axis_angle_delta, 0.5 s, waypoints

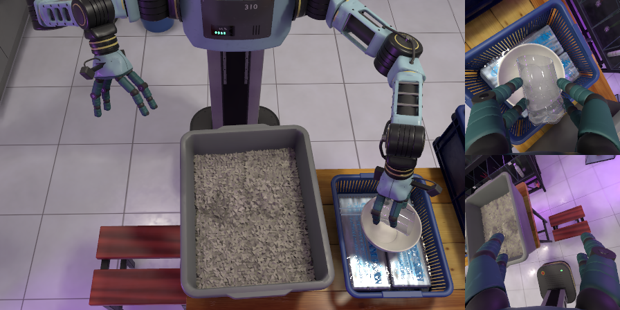R 444 -270 1131, 53 17 -83, -22 -92 -33, 112, tips 19 -66 131, 19 66 131, -19 66 131, -19 -66 131. L 655 355 991, 32 11 -94, 79 -58 20, 50, tips 19 29 131, 19 -37 131, -19 -29 131, -19 38 131. Camera 1027 -25 1921, -50 1 -87, 1 100 0

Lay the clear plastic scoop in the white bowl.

right position: 0.0 0.0 0.0; gripper: 11.1; index: 0.0 0.0 0.0; middle: 0.0 0.0 0.0; ring: 0.0 0.1 0.0
left position: 0.1 0.2 -0.9; rotation: -1.00 -0.03 0.04 0.4; gripper: 3.5; thumb: 0.0 -1.3 -0.3; index: 0.0 2.4 -0.5; middle: 0.0 2.0 -0.5; ring: 0.0 -1.9 -0.3
